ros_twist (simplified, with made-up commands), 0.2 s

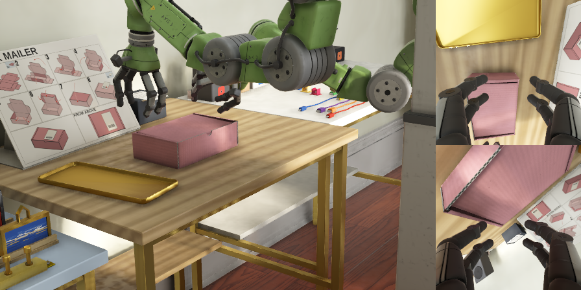R 577 -82 907, 75 2 -67, 42 76 49, 64, tips 18 -44 147, 18 36 146, -18 34 146, -18 -36 147. L 611 131 927, 14 0 -99, 99 0 14, 71, tips 18 44 147, 18 -44 146, -18 -44 146, -18 44 146. Base. Camera -559 1240 1316, 61 -73 -29, -77 -63 -3

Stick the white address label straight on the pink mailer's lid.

right_twist: {linear: {x: 0.206, y: -0.074, z: 0.010}, angular: {x: 0.73, y: -0.31, z: -0.55}}
right_gripper: {position: 0.045}
right_thumb: {thumb_x: 0.000, thumb_y: 0.034, thumb_z: 0.000}
right_index: {index_x: 0.000, index_y: -0.034, index_z: 0.001}
right_middle: {middle_x: 0.000, middle_y: -0.032, middle_z: 0.000}
right_ring: {ring_x: 0.000, ring_y: 0.035, ring_z: 0.000}
left_twist: {linear: {x: -0.001, y: -0.003, z: 0.001}, angular: {x: 0.00, y: 0.00, z: 0.00}}
left_gripper: {position: 0.072}
left_thumb: {thumb_x: 0.000, thumb_y: 0.000, thumb_z: 0.000}
left_index: {index_x: 0.000, index_y: 0.000, index_z: 0.000}
left_middle: {middle_x: 0.000, middle_y: 0.000, middle_z: 0.000}
left_ring: {ring_x: 0.000, ring_y: 0.000, ring_z: 0.000}
cmd_vel: {linear: {x: 0.000, y: 0.000}, angular: {z: 0.00}}
